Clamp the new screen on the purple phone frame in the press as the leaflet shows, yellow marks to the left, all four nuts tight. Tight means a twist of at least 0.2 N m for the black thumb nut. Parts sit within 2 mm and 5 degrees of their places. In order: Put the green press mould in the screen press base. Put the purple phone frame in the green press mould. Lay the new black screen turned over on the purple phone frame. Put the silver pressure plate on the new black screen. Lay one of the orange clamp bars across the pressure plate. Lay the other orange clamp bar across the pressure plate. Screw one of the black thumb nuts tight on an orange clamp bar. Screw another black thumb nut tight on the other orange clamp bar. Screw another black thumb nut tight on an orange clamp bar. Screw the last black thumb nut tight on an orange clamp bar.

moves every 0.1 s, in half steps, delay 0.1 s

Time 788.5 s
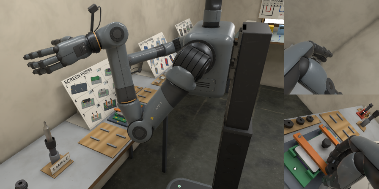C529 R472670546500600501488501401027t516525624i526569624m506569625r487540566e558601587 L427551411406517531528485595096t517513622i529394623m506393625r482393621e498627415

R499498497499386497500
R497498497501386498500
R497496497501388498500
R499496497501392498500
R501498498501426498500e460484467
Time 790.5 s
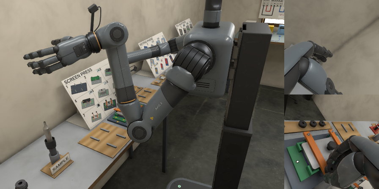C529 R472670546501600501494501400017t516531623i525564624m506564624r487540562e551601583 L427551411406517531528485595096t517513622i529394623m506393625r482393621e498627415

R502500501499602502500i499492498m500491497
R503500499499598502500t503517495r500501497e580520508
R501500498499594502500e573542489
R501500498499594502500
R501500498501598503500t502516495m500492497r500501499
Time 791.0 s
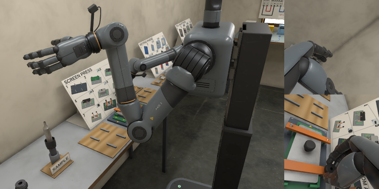C529 R472670546502600499411501454017t517531623i525565625m506564624r487541558e576609586 L427551411406517531528485595096t517513622i529394623m506393625r482393621e498627415

R499500497501606503500t502515496i499492498r500501499
R499500497501610503500i499493498m500493497r500501499
R498500499504612501500
R498502499504614501500t502514496
R498500499502614501500m500494498
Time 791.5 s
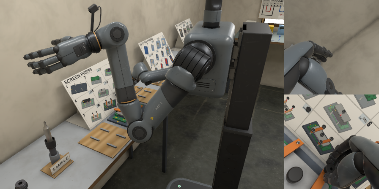C529 R471670546500600499410501544017t517530624i525564624m506563624r486543557e580627568 L427551411406517531528485595096t517513622i529394623m506393625r482393621e498627415

R497500501503612499500t501514496i500494498
R499500502503604499500e429520412
R500500500503566499500
hold
Rt503514496
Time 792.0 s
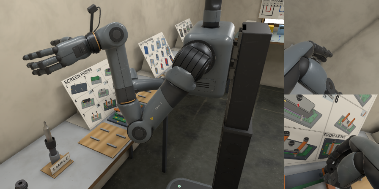C529 R471670546500600499471501596017t516530624i525564624m506563625r486543557e566636545 L427551411406517531528485595096t517513622i529394623m506393625r482393621e498627415

R502500501502500501500
hold
hold
Rt501511497i500495499m500495498
R499498502500494500500t500504499i500498499m500498499
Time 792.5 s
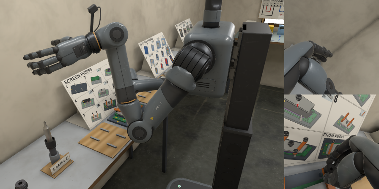C529 R471670546499600500471500596017t517530624i525564624m506563624r486543557e565636545 L427551411406517531528485595096t517513622i529394623m506393625r482393621e498627415

R499498502500478500500t500499500i500501500m500501500
R499500502500458500500t500499500
R501500503500428500500t500499500i500502500m500502500
R502500501498402499500t500498500i500503500m500503500e561472588
R502500501498390499500m500503500
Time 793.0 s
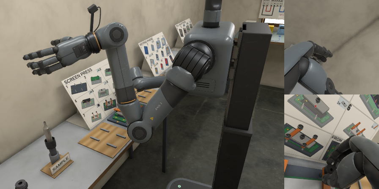C529 R471670546500600500427500568023t517526624i525567624m506566625r486543557e575633558 L427551411406517531528485595096t517513622i529394623m506393625r482393621e498627415

R502500501498386499500t500498500i500501500
R503500499498388499500i500499500e525426599
R501498498497388501500i500499500m500501500r500499504
R500498500497394501500i500500501r500499505
R501498503497400501500r500499505
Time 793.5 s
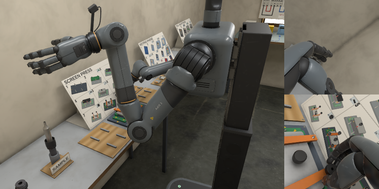C529 R472671545501600501405501470027t517525624i525567624m506568625r487542560e578613583 L427551411406517531528485595096t517513622i529394623m506393625r482393621e498627415

R501496504498404499500i500501500r500499505e445424544
R499496504498406499500r500499505
R499498502496404499500
R498498499497398497500
R499496497499390497500
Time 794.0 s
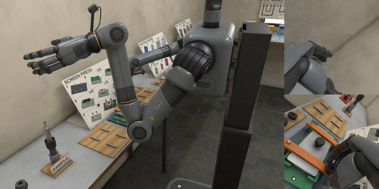C529 R472671546500600501467501406027t517525624i525569625m506569625r487540566e561601587 L427551411406517531528485595096t517513622i529394623m506393625r482393621e498627415

R499496497498386499500
R499498497499386497500
R499498497499388497500
R499496497501388498500
R499498497503388499500
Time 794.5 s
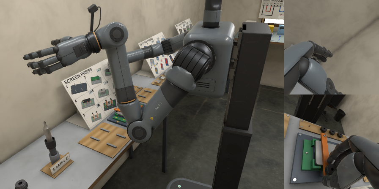C529 R472670546499600499558500419027t517525624i525568624m506569625r487540566e540600577 L427551411406517531528485595096t517513622i529394623m506393625r482393621e498627415

R498498499503404499500
R500496500501448496500
hold
R500500500
hold
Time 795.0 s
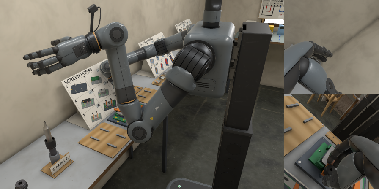C529 R471670546501600500592499461027t517525624i525568624m506569625r487540566e529597568 L427551411406517531528485595096t517513622i529394623m506393625r482393621e498627415

hold
Rt500506500i500496500m500495500
R501500498499504502500
R500500500499522502500t500506500i500496500m500495500e508496513
R502500501500542500500t500505498m500498499
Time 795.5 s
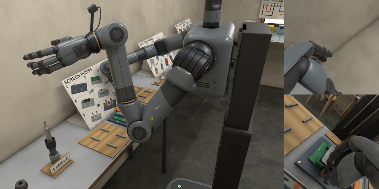C529 R471670546500600500591500458021t517527624i525565625m506565625r487540566e529597568 L427551411406517531528485595096t517513622i529394623m506393625r482393621e498627415

R502500501500572500500t501515495i500495498m500494497r500500498
R502500501500598500500t503522492i499491497m500490495r500500497
R504500501499610502500m500492497
R504498499499612502500t504523492i499490497m500491496r500500497e590510558
R503498499497612501500t504523492i499489497m500490496r500500497
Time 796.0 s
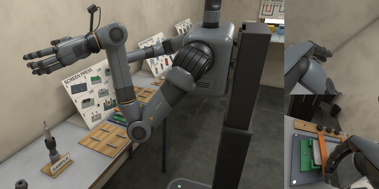C529 R471670546500600501532501405017t516530623i525564624m506563624r487540563e542600578 L427551411406517531528485595096t517513622i529394623m506393625r482393621e498627415

R503498499497612501500
R503498499499606502500r500500497
R503500499499600502500t505521493i499490497m500491497
R501500498499598502500t504520494r500501497e580528502
R501500498499594502500t504519494i499490497m500492497
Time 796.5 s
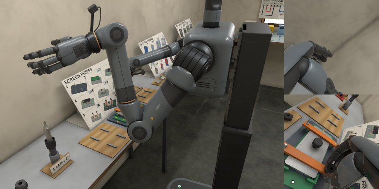C529 R472670546501600500430501429017t516531623i525565624m506563624r487541559e570604588 L427551411406517531528485595096t517513622i529394623m506393625r482393621e498627415

R501500496499594502500t503518494i499491497e563566464
R499500496501600503500t503517495m500493497r500501499
R499500496502606501500t503516495i499492497
R499500497502610501500i499492498r500501499
R499500497502612501500
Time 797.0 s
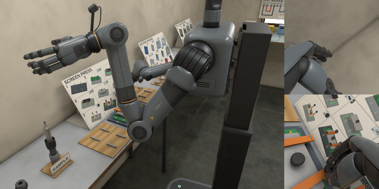C529 R472670546501600498402501517017t517530623i525565624m506563624r486542557e581625571 L427551411406517531528485595096t517513622i529394623m506393625r482393621e498627415

R498500499504614501500t504518494i499491497
R498500499504614501500e444548403
R497498501502612501500
R497498501503598499500t503519494i499490497m500492497
R498498499503556499500t503521493
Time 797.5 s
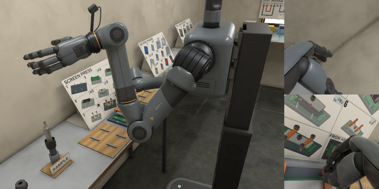C529 R471670546499600498457501590017t517530623i525564624m506563624r486543556e571636550 L427551411406517531528485595096t517513622i529394623m506393625r482393621e498627415

R498498499503518499500
hold
hold
R499498502502498501500t502513496i499493498m500495498
R499498502500494500500t500503500i500498500m500499500
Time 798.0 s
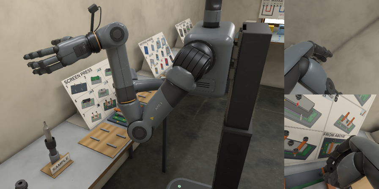C529 R471670546500600499471500596017t517530623i525565624m506563624r486543556e565637543 L427551411406517531528485595096t517513622i529394623m506393625r482393621e498627415

R499498502500478500500t500499500i500501500m500501500
R499498502500458500500t500499500i500502500m500501500e530494542
R500500500500428500500t500499500i500502500m500502500
R502502501500402500500t500499500i500502500m500503500
R504500501498390499500i500501500e560456597
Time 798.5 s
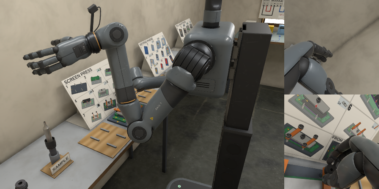C529 R471670546500600500434500575023t517527624i525567624m506565624r486543556e572635552 L427551411406517531528485595096t517513622i529394623m506393625r482393621e498627415

R504500501498386499500t500500499i500499500
R502500501497388501500
R500498500497390501500t500499500i500499500m500501500r500499504
R500498500498394499500i500501500r500499505
R502498501498398499500r500499504
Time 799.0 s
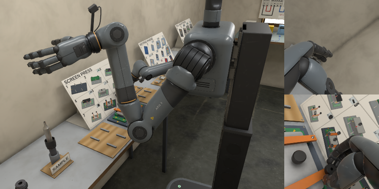C529 R472670546500600501402501479024t517526623i525567624m506568624r487542558e581619577 L427551411406517531528485595096t517513622i529394623m506393625r482393621e498627415

R501500503498404499500r500499504
R501500504498408499500i500501500r500499504
R499498502498406499500r500499504e430476499
R500496500499396497500m500501500r500500503
R499498497497390497500r500500502
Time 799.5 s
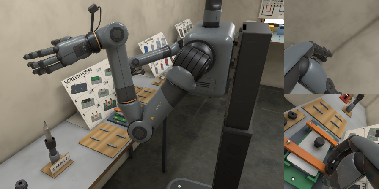C529 R472671546500600501458501409026t517525624i525568624m506568624r487540565e566602588 L427551411406517531528485595096t517513622i529394623m506393625r482393621e498627415

R499498497497388497500
R499498497499386497500
R499498497501386498500
R501498498501388498500
R500498500501388498500
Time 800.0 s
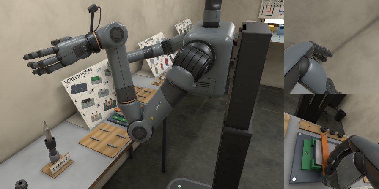C529 R472670546499600499567500426027t517525624i525568624m506569624r487540566e536599574 L427551411406517531528485595096t517513622i529394623m506393625r482393621e498627415

R500498500503406499500
R500498500503450499500
R500500500501484498500
hold
hold
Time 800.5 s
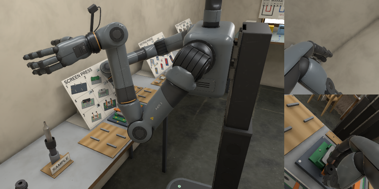C529 R471670546500600499592500462027t517525624i525568624m506569624r487540566e529598568 L427551411406517531528485595096t517513622i529394623m506393625r482393621e498627415

Rt500505500i500497500m500496500
R501498498503506499500i500496500
R503498499502522501500t500505500m500496500e506498513
R502500501500542500500t500500499i500496500m500496500
R502500501500572500500t501507498i500499499m500498499
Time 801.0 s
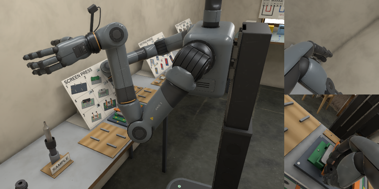C529 R471670546500600501587500451021t517528624i525565624m506565624r487540566e530597569 L427551411406517531528485595096t517513622i529394623m506393625r482393621e498627415

R503500499499598502500t502518494i500494498m500494497r500500498
R502500501499610502500t503527491i499490497m500490496r500500497e581514559
R502500501497612501500t504529489i499488496m500489495
R503498499497612501500r500500497
R503500499499612502500t505526490i499487496m500488495r500500497
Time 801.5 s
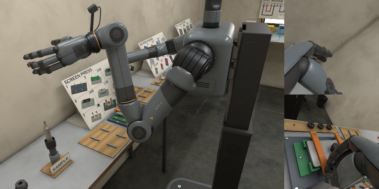C529 R472670546501600500511500401016t516531623i525564624m506564624r487540564e547601581 L427551411406517531528485595096t517513622i529394623m506393625r482393621e498627415

R501500498499610502500i499488496m500489495e595498537
R501500498499608502500t504523492i499489497m500490496r500500497e592514517
R501500498499602502500t504522492e584538495
R501500498499598502500t503521493i499490497m500491497r500501497
R501500498501600503500t503520494
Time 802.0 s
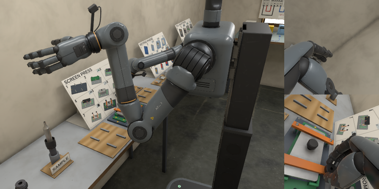C529 R472670546502600500421501438017t517531623i525565624m506564624r487541559e571606587 L427551411406517531528485595096t517513622i529394623m506393625r482393621e498627415

R499500497501604503500t503519494i499490497m500492497r500501498
R499500497501608503500t503518494i499491497r500501499
R498500499504610501500t503517495r500501499
R498500499504612501500r500501499
R497500501502612501500
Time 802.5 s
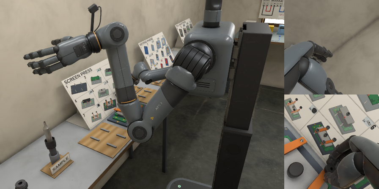C529 R471670546500600499406501534017t517531623i525565624m506564624r486542557e581626570 L427551411406517531528485595096t517513622i529394623m506393625r482393621e498627415

R497500501502614501500t503518494i499492498m500493497
R499500502503612499500e427528403
R500500500504586499500
R500500500504542499500
hold
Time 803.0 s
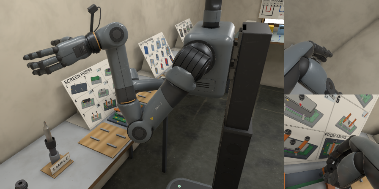C529 R471670546499600499471500596017t517531623i525565624m506564624r486543556e566637543 L427551411406517531528485595096t517513622i529394623m506393625r482393621e498627415

hold
hold
Rt501509498i500495499m500496499
R499500502500494500500t499500500i500499500m500499500
R501500503500478500500t500499500i500501500m500501500
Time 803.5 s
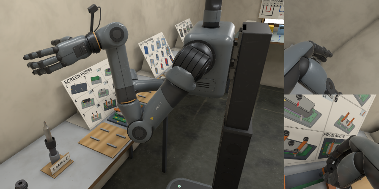C529 R471670546499600500470500595019t517529624i525565624m506564624r486543556e566637543 L427551411406517531528485595096t517513622i529394623m506393625r482393621e498627415

R501500503500458500500t500499500i500502500m500502500
R501500503501428498500t500499500i500503500m500503500e548486565
R502500501501400498500t500499500m500503500
R502500501498388499500i500501500m500501500
R502500501498388499500t500499499e544444600
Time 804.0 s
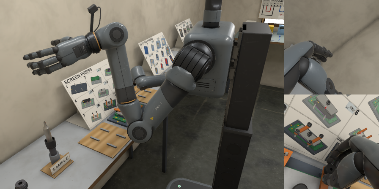C529 R471670546501600500419500559024t517527624i525568625m506567624r486543556e575634556 L427551411406517531528485595096t517513622i529394623m506393625r482393621e498627415

R502498501497388501500r500499502
R501498498497388501500t500498500m500501500r500498504
R500498500498392499500r500498506
R499498502498398499500r500499505
R499498504496400499500r500500505e441424548
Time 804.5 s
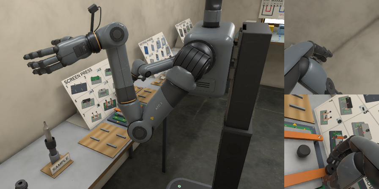C529 R472671546501600501413501451027t517525624i525568625m506568624r487541562e576609585 L427551411406517531528485595096t517513622i529394623m506393625r482393621e498627415

R499498502496402499500r500500504
R500496500498398499500
R498496499498392499500
R499496497497388497500r500500501
R499496497497388497500
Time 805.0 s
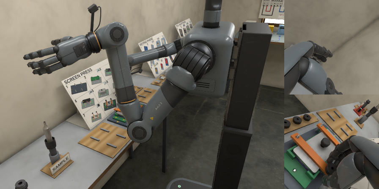C529 R472671546500600501482501402027t517525624i525568625m506568624r487541566e560602587 L427551411406517531528485595096t517513622i529394623m506393625r482393621e498627415

R499498497499388497500
R499498497501386498500
R499498497501388498500
R499498497501388498500i500501500
R500498500501412498500
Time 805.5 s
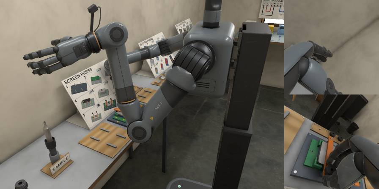C529 R472671546500600499577500436027t517525624i525568625m506568624r487541566e535599573 L427551411406517531528485595096t517513622i529394623m506393625r482393621e498627415

R500498500501458498500
R500498500
hold
hold
Rt500505500i500495500m500496500
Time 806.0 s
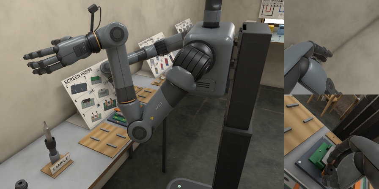C529 R472670546501600500592499461027t517525624i526569625m506568624r487541566e529598568 L427551411406517531528485595096t517513622i529394623m506393625r482393621e498627415

R500500500502504501500
R500500500502522501500t500505500i500495500m500496500e507496511
R502500501500542500500t500502499i500499500m500499500
R502500501499572502500t501513496i500495498m500495498r500500498
R502500501499598502500t503523492i499490497m500490496r500500497
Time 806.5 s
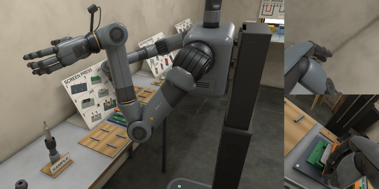C529 R471670546500600501575500434019t516528623i525564624m506564624r487541566e533599572 L427551411406517531528485595096t517513622i529394623m506393625r482393621e498627415

R502500501499610502500t503526490i499488496m500489495
R503500499499612502500t504526490i499487496m500489495r500500497e591512556
R503498499497612501500t504525491r500500497
R503498499497612501500
R500500500499610502500t505524492i499488496m500489496r500500497
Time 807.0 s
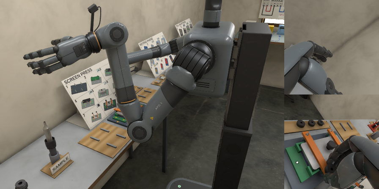C529 R472671546501600500490501401016t516531623i525564624m506564624r487541562e552602583 L427551411406517531528485595096t517513622i529394623m506393625r482393621e498627415

R501500498499608502500t504521493i499489497m500490497e594520515
R503500499499604502500t504520494m500491497r500501497e586538496
R501500498501600503500t503519494i499490497m500492497
R501502498501600503500t503517495r500501498
R501500498501604503500t503515495i499491497m500493497r500501499e549586432
